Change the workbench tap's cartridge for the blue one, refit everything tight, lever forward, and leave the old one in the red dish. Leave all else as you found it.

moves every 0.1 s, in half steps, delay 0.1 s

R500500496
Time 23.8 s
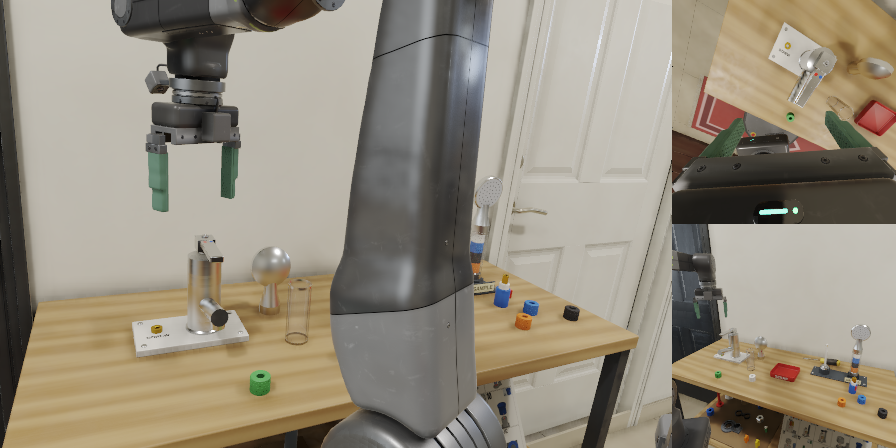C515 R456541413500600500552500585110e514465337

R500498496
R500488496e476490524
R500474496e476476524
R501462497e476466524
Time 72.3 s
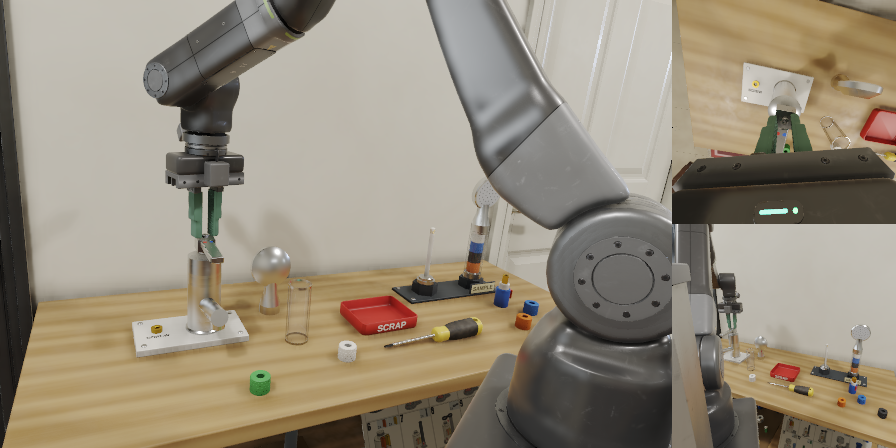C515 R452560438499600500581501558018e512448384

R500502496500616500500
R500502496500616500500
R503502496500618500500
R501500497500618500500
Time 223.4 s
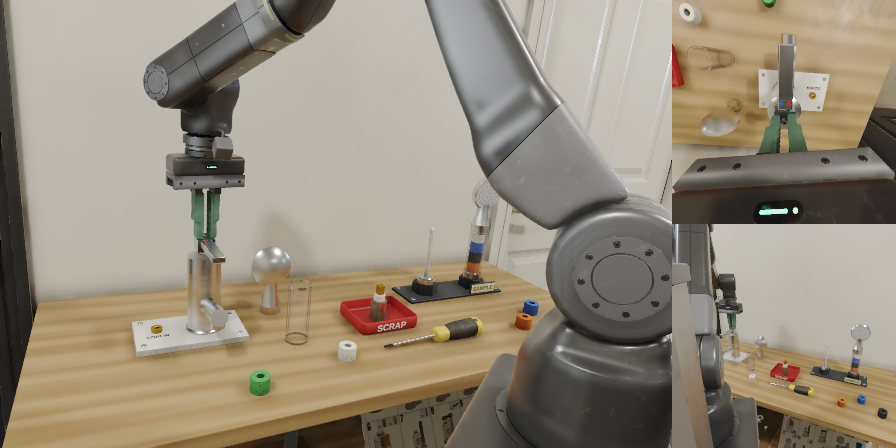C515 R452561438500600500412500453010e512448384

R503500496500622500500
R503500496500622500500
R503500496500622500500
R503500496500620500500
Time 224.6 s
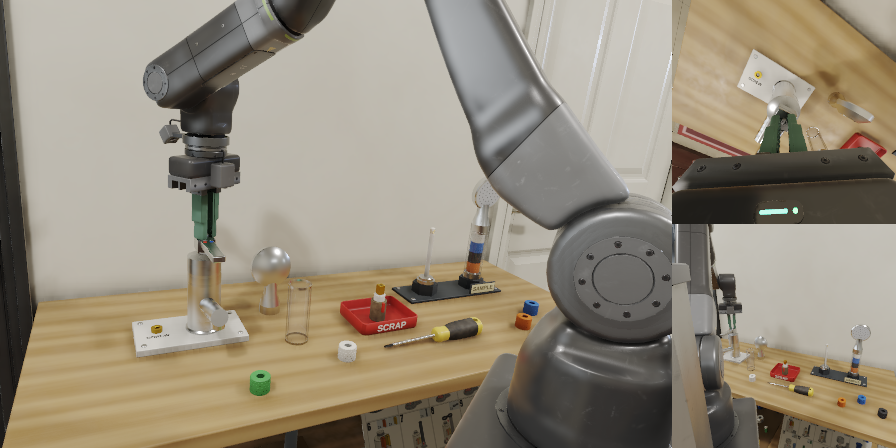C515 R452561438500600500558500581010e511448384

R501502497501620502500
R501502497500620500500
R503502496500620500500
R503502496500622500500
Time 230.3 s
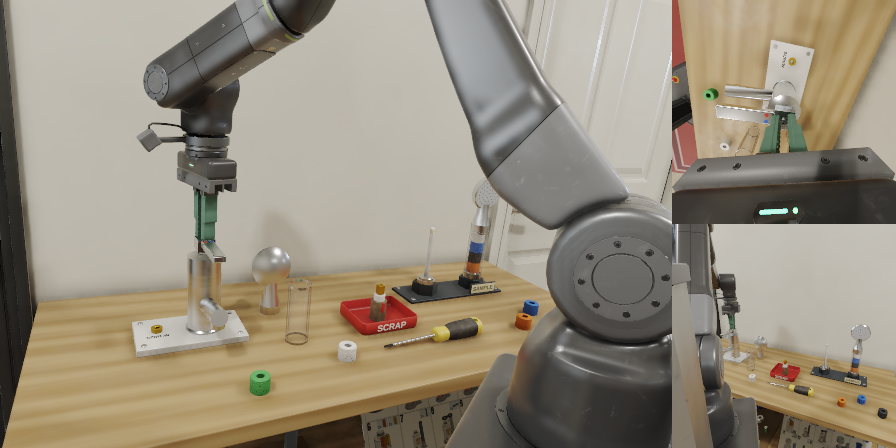C515 R452561438500600500443500582010e512448384

R503504496500620500500
R503504496500622500500
R503504496500622500500
R503504496500620500500
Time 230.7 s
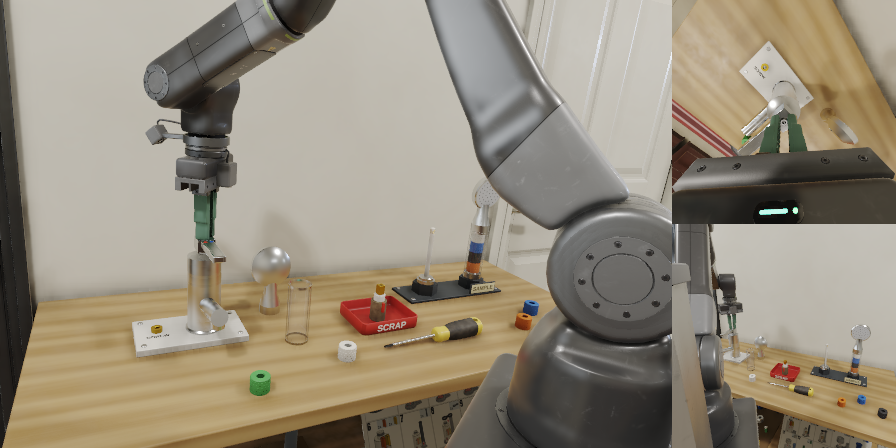C515 R452561438500600500529500596010e512448384

R503504496500620500500
R503504496500620500500
R503504496500620500500
R503504496500622500500
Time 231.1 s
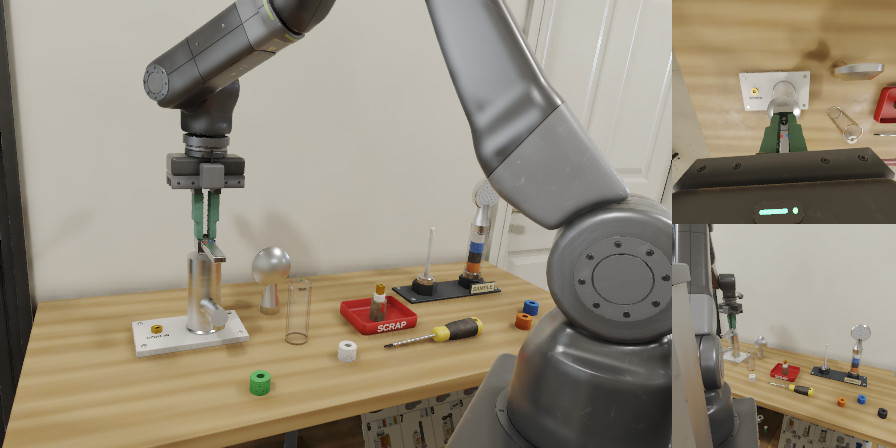C515 R452561438500600500593500538010e512448384

R503504496500622500500
R503504496500620500500
R503504496500620500500
R503504496500620500500
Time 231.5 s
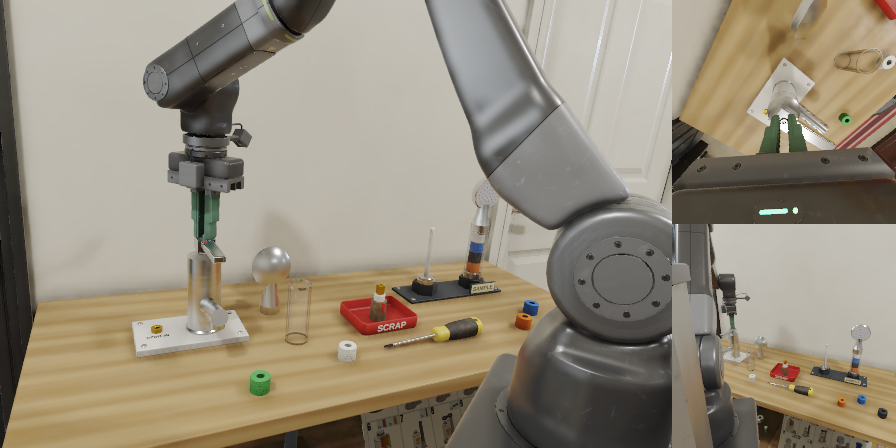C515 R452561438500600500587500451010e511448384

R503504496500622500500
R503504496500622500500
R503504496500620500500
R501504497500610500500
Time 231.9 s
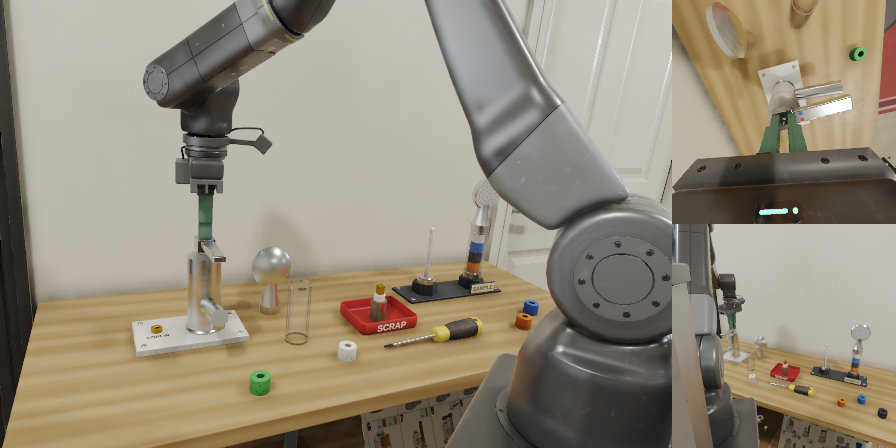C515 R452561438500600500516500401010e511448384

R501504497502568499500
R501504497502526499500
hold
hold
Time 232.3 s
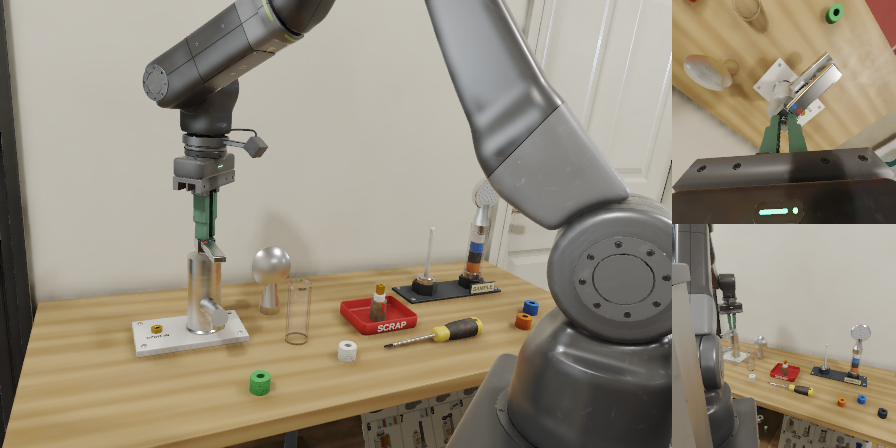C515 R452561438500600500474500403010e511448384

R503504496500498500508
hold
hold
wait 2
R501504497
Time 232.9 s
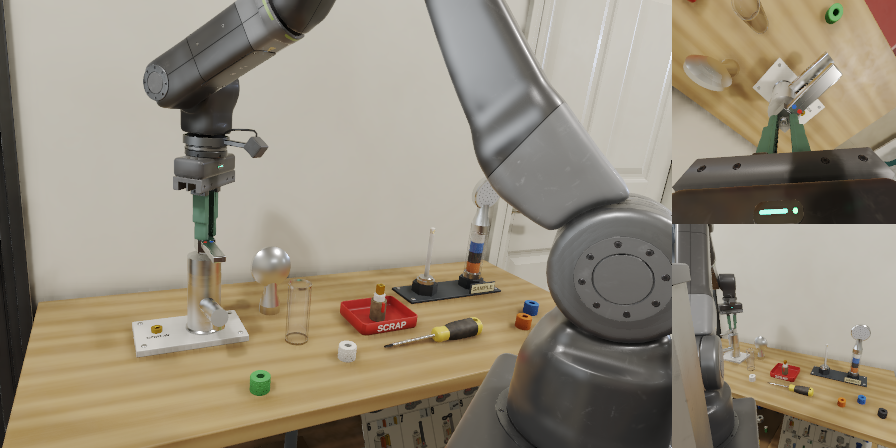C515 R452561438500600500474500403017e512448384

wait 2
R501498497
R501490497
R503478496
R510470497502498504538
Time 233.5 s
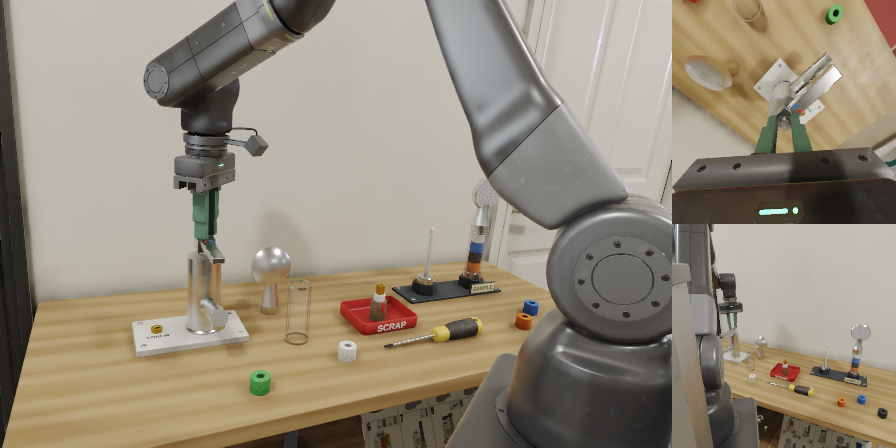C515 R453560438500600500475500403018e512448384

R527480499504496507500
R545496503504492512500
R568514509504488516500
R588526512504484520500
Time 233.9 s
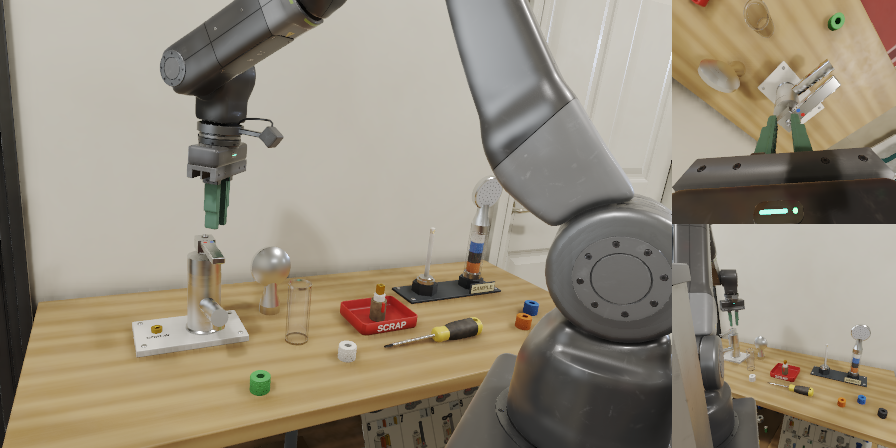C515 R458556439495600502478501403018e518443382

R600532513503482523500
R601532512504482525500
R601532512502484526500
R601534512502482526500
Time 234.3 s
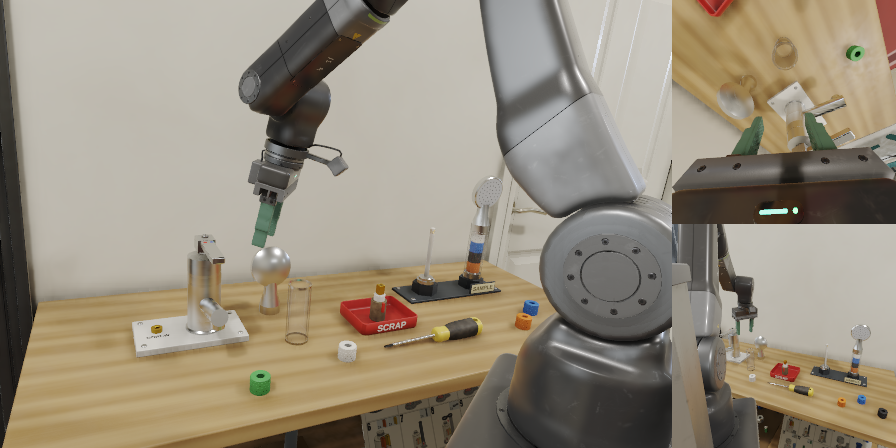C515 R478562442478597502490500400056e531438385

R601534512501482524500
R603532511501482524500
R602532509500480525500
R602532509498480526500
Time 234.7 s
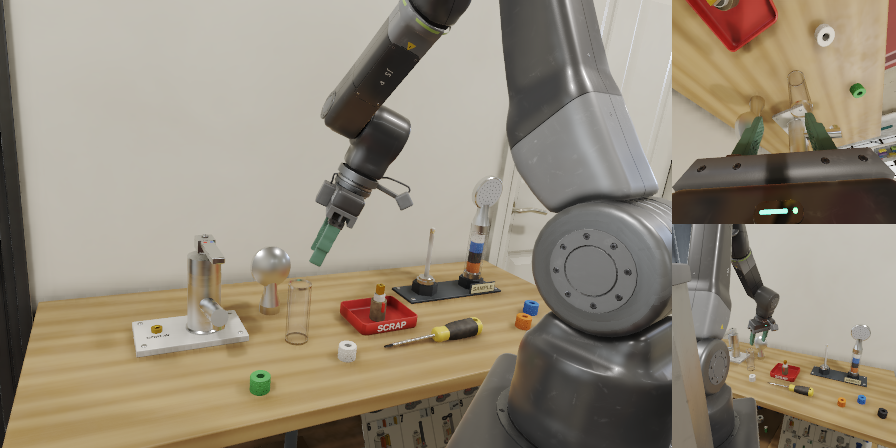C515 R500569446460592499502500400056e542437393

R602532509498482526500
R603532511497482524500
R605532510497480524500
R605532510495480525500
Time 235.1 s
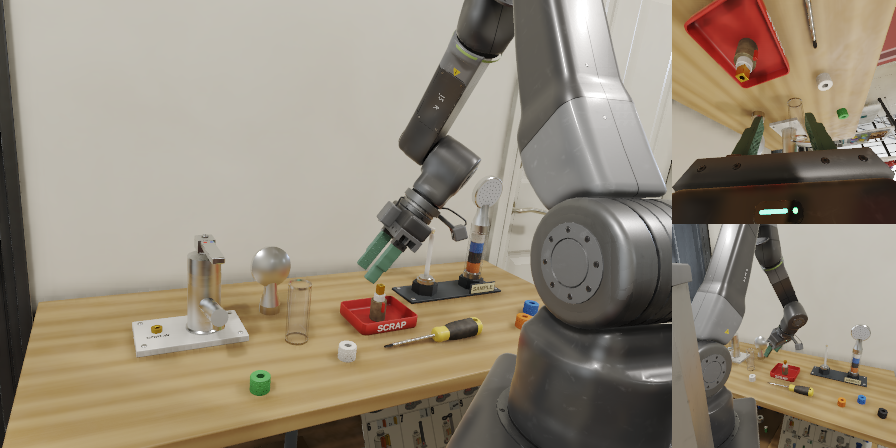C515 R522576449443582491515500401056e556442409

R605530510495482525500
R606530507494482523500
R606532507493482524500
R604532508492482523500
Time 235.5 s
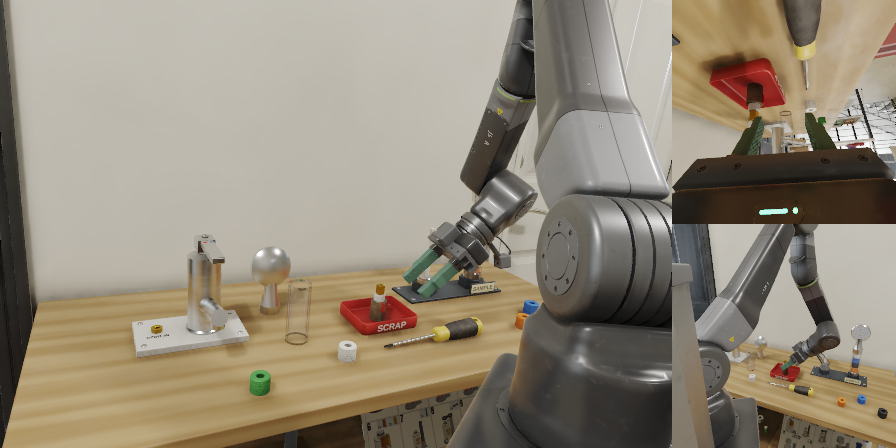C515 R544582451431569480529501404056e574453426

R594528507492484520500
R580522505493486517500
R557516501495490512500
R536512499497494506500
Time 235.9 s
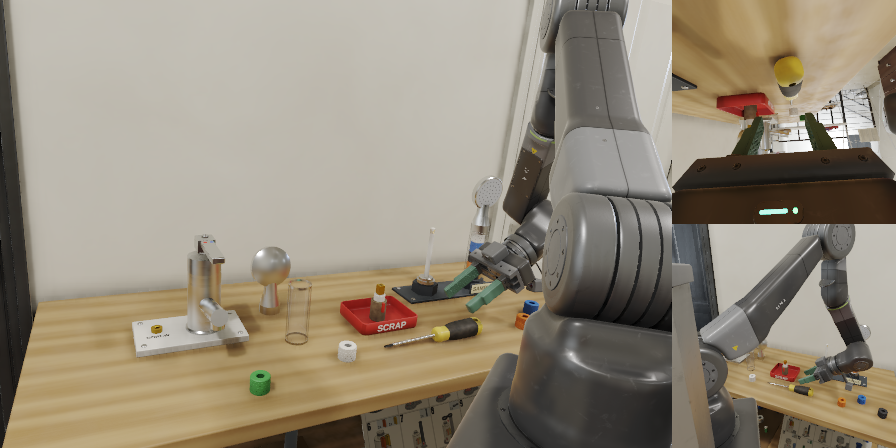C515 R565588454424556467540501408056e590468437

R515506499
hold
hold
hold
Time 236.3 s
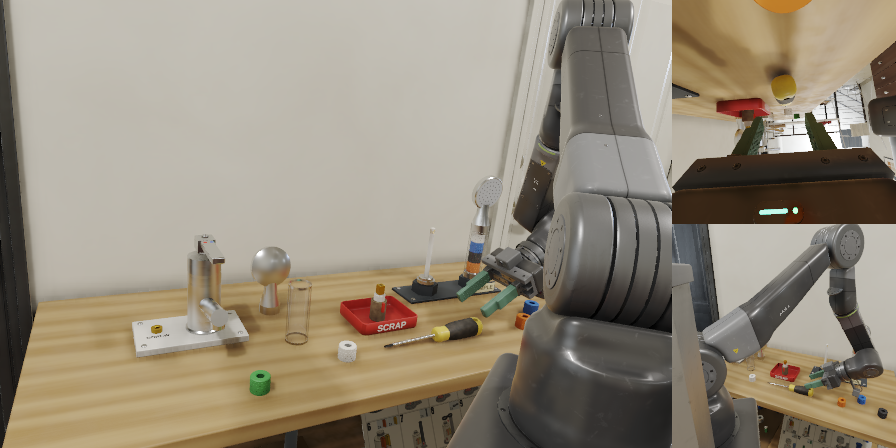C515 R569589454423553464542500409056e594472439

R497506495
R494512492
R489522488499500503500
R484530486
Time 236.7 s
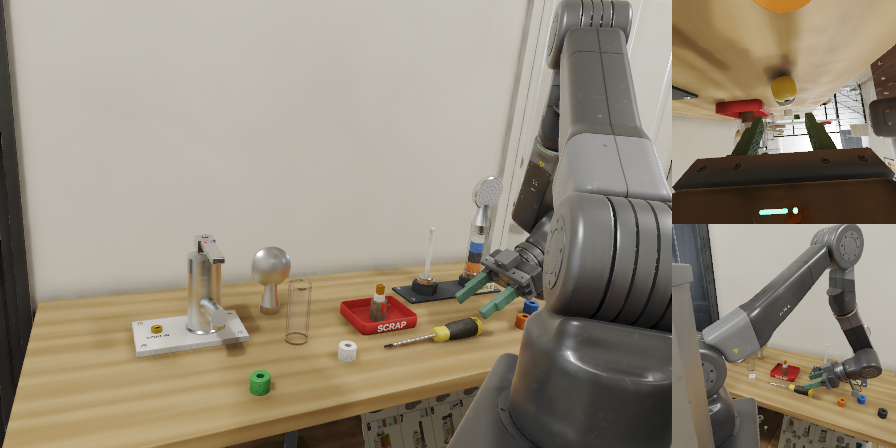C515 R569590453423554464542500409056e593472439

R481534485500502500500
R481534485
R484532486
R485528490
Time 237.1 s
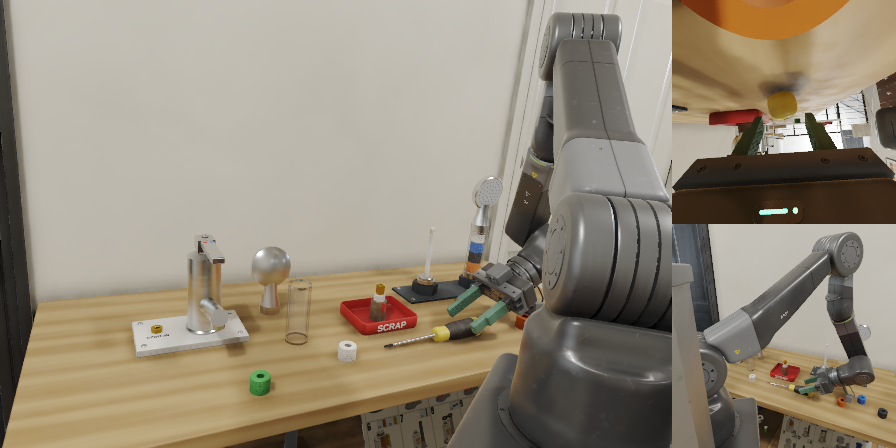C515 R565597451423553465542500409056e592477442

R488520490
R492512493
hold
hold
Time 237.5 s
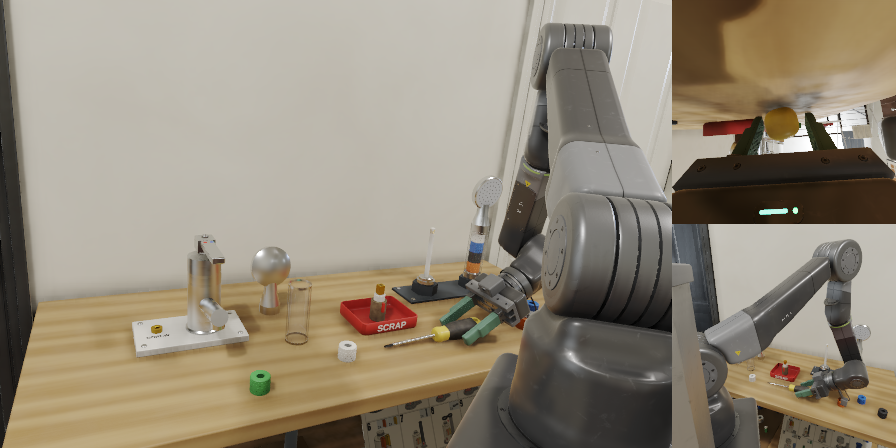C515 R562601450423553465542500409056e591480445

R501500497500500500460
R501502497500500500460
R501502497500500500460
hold
R501500497500500500460
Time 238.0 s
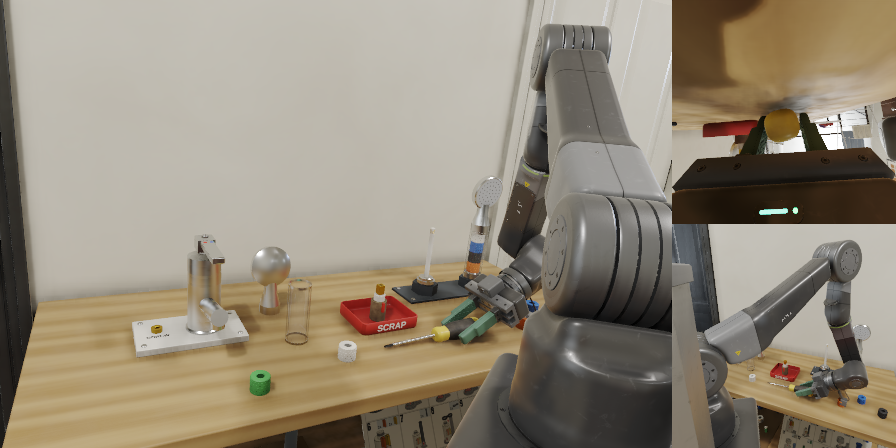C515 R562601450423553465542500409033e591480445

hold
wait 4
R504488498505500493500
R504470498509500482500
R506442499516500466500
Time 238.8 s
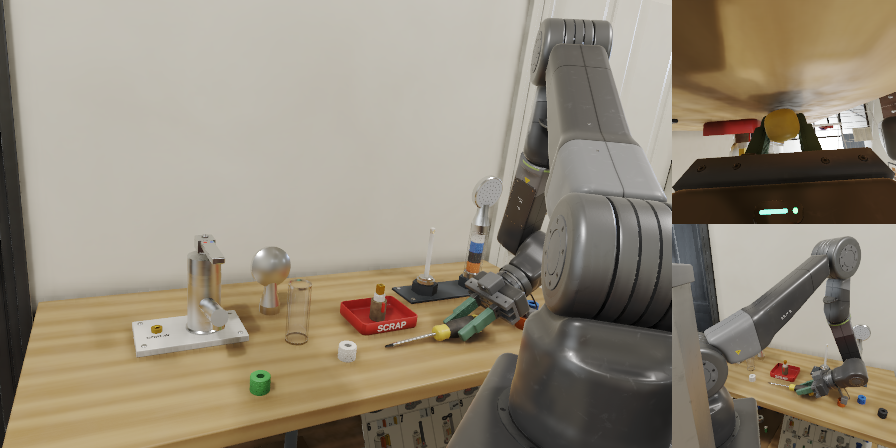C515 R562599450425557466542500409033e590478444

R507422501521498455500
R502418499523492454500
R492430498521482462500
R478448493515466474500
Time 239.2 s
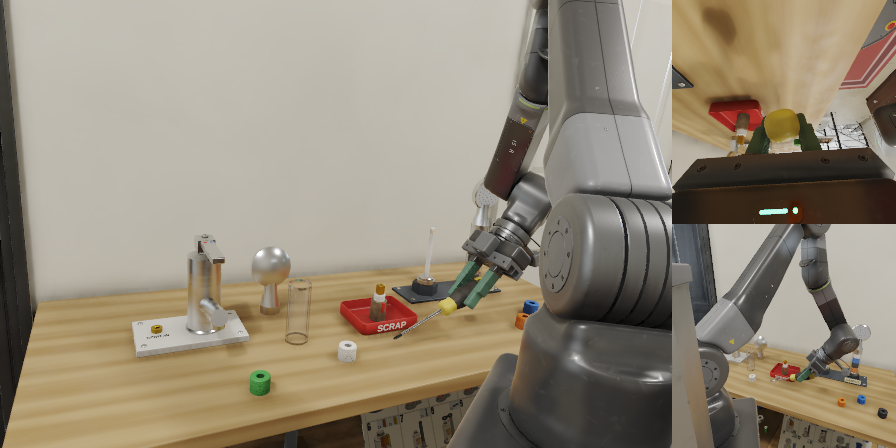C515 R563584450448581474546501411033e579454426

R466462491511452483500
R454470490511442487500
R449470489512436489500
R448468487513434491500
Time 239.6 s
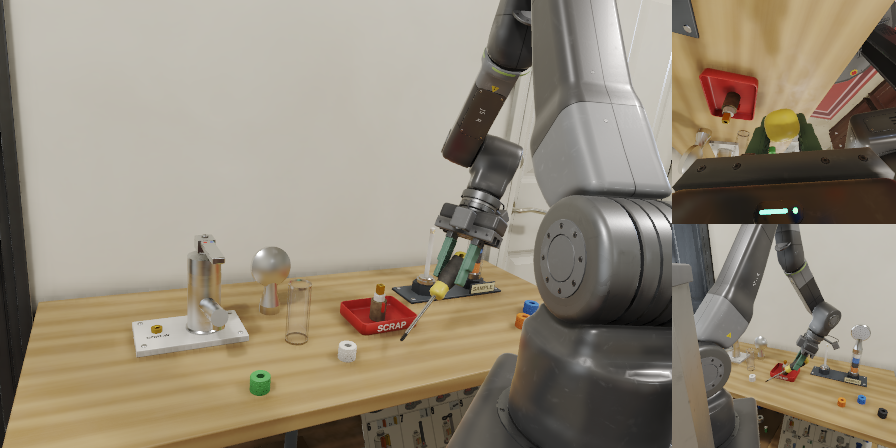C515 R554575449471590467575501434033e565444414

R449468489512436493500
R448468491513436495500
R447468494516434496500
R444468493517434498500
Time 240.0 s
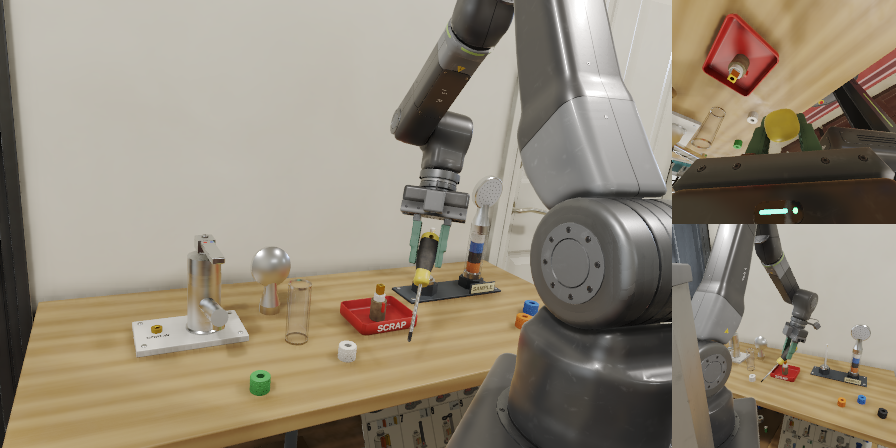C515 R543568447492594468597500477033e554440405

R444468493516436500500
R445468495515436503500
R444466496515434503500
R442468497516434505500
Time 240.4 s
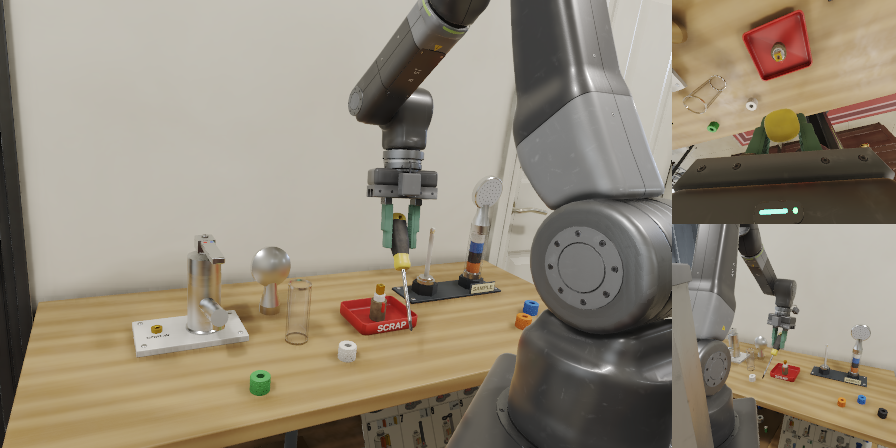C515 R531561447505598479596501526033e547436394

R441468495515436508500
R441468495515436510500
R438466494513434511500
R438466494511434512500
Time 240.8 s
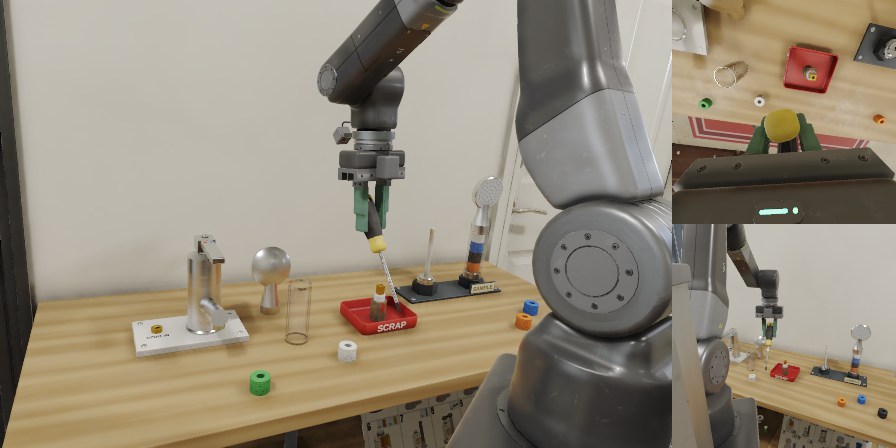C515 R518554446506600493572500569033e545433385

R438466494509436513500
R437466493508436514500
R436466491506434515500
R436466491504434516500
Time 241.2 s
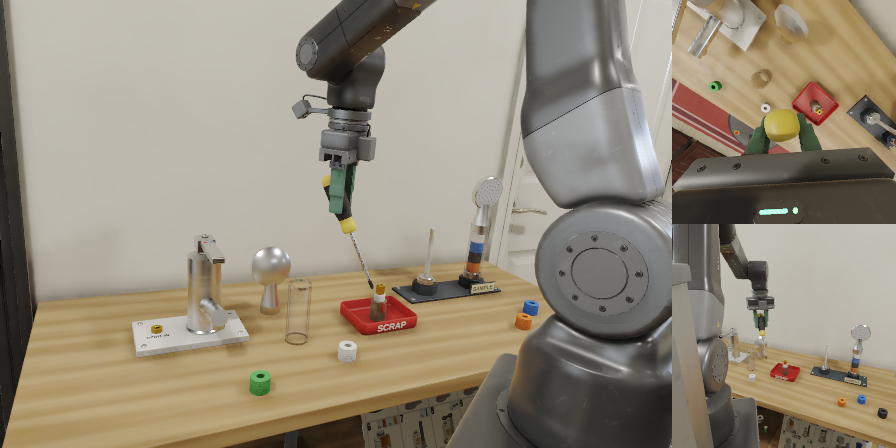C515 R504546446498600501531500595033e546431378

R436466491502434517500
R435466489500434518500
R436466486498434517500
R438466485495434516500
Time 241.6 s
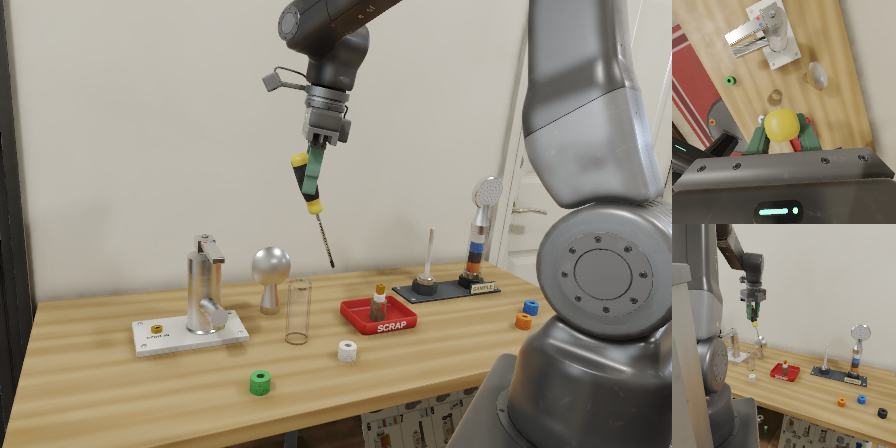C515 R490539444485599498482500598033e545431376

R438466485494434514500
R438466485494434514500
R440464484491434514500
R441464484489434513500
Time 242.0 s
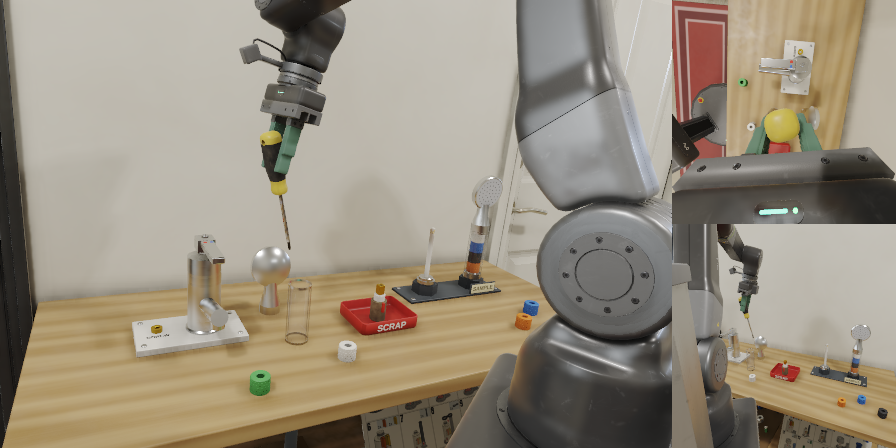C515 R476531442479597484437499578033e541432379

R441466484488434511500
R441466484487434509500
R444466484486434508500
R449466484485436506500
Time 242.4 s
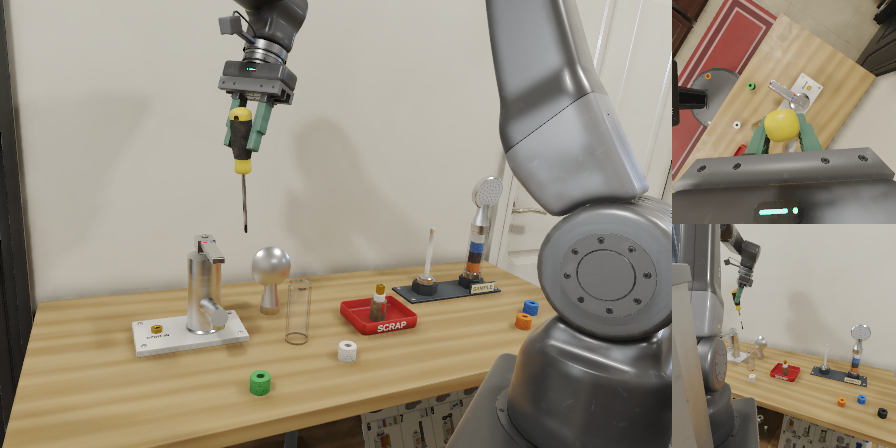C515 R464523439485593465408500539033e532437385

R453470484487442505500
R461480487488452502500
R474492489491464500500
R486506494496480500500
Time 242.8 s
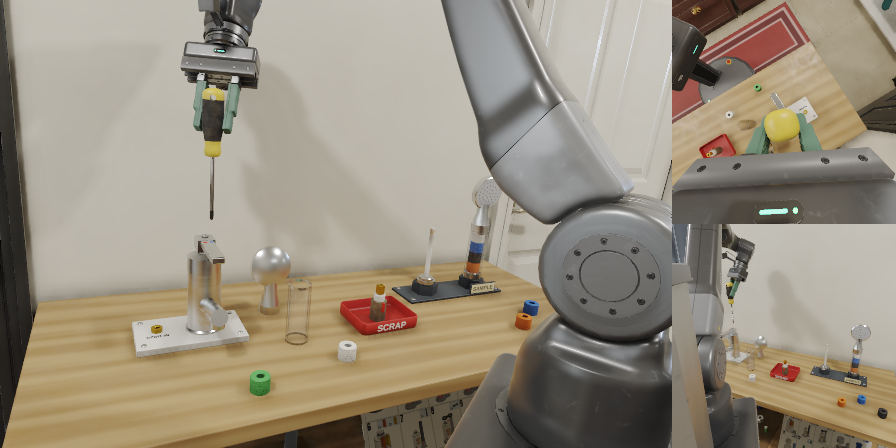C515 R454518437500588453400499499033e520446392

R494516494498492501500
R500518496
R502514495
hold
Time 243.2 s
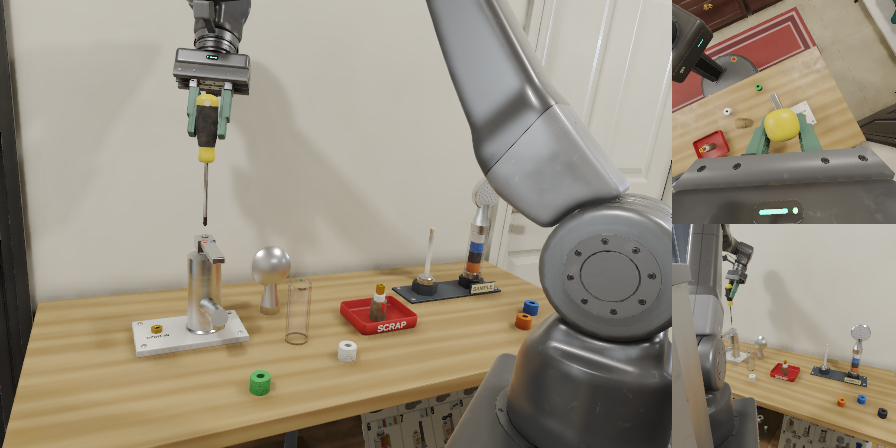C515 R453521437503588452400499493033e516449393

R500502496
hold
hold
R501504497
R501506497500498500500
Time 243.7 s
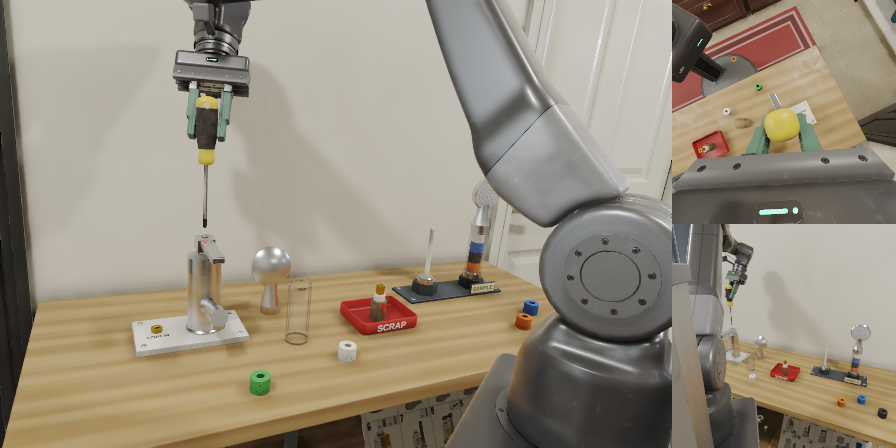C515 R453521437503588452400499493033e516449393

R501510497
R501514497502498499500
R501516497
R500516496
